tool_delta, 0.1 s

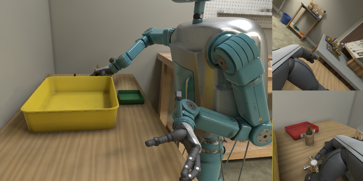R -228 371 1145, -41 76 -50, -77 0 64, 28, tips 15 14 125, 15 71 125, 7 43 74. L 85 312 420, -78 13 -61, -62 -17 76, 96, tips 15 12 123, 21 -106 124, 4 -106 125. Base. Camera 390, 1 33 95, 100 -4 0

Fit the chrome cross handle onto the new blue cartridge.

R500500500500500500495t500506500i500498500m499500500 B500500500
